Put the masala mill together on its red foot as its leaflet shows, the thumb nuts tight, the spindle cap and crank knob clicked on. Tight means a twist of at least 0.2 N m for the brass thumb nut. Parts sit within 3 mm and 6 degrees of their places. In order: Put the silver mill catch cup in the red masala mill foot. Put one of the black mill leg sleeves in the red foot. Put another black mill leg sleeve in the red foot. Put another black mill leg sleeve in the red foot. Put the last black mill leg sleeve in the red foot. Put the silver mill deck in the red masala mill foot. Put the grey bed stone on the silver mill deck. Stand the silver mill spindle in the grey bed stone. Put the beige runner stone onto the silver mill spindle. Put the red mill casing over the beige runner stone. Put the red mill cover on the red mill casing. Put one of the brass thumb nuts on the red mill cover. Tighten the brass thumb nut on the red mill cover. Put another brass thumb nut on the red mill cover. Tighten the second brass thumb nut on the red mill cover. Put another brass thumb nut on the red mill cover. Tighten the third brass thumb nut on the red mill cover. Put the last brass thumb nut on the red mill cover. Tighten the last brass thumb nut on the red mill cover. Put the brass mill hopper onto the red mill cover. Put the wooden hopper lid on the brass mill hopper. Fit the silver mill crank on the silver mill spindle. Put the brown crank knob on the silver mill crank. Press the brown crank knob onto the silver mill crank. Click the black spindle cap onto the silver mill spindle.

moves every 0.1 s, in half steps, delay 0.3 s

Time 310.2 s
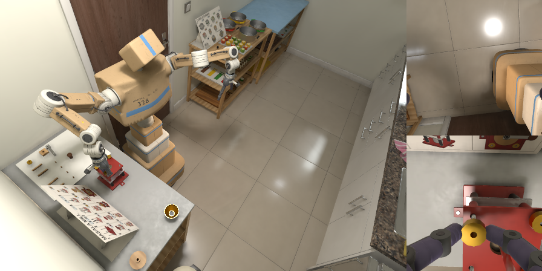C553 R399785389500600500418500557019t500481646i500517646e358685415 L566765541500600500436500423126t500575646i500426647e515691526

R499508504
R499508504
R499508501
R499506501
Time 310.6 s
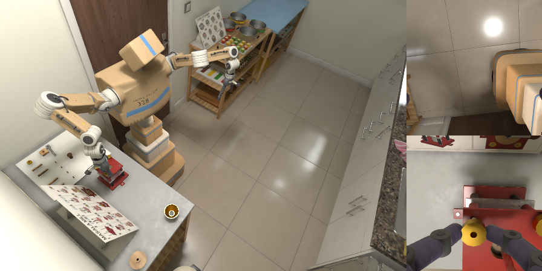C553 R399788389500600500418500557019t500481646i500517646e359687414 L566765541500600500436500423126t500575646i500426647e515691526

R500506503
R499508504
R499508504
R500506503
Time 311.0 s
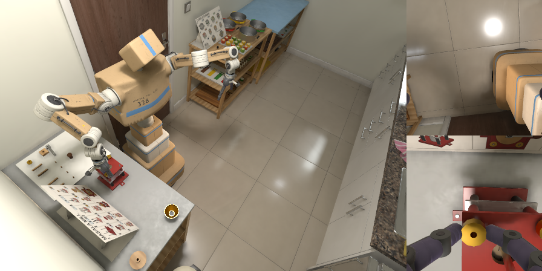C553 R399790389500600500418500557019t500481646i500517646e359688412 L566765541500600500436500423126t500575646i500426647e515691526

R500502503
hold
hold
R499498501500518500500
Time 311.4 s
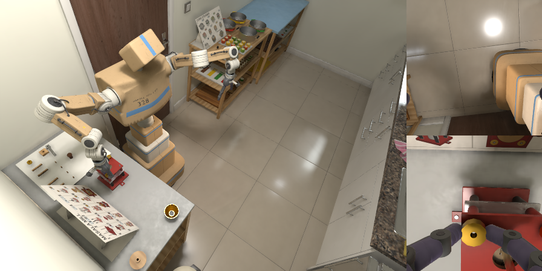C553 R400792389500600500418500557019t500481646i500517646e359689411 L566765541500600500436500423126t500575646i500426647e515691526

R499498501500542500500
R499498501499572501500
R499496501499596501500t500511496i500484494
R499496501500608500500
R499498501500610500500
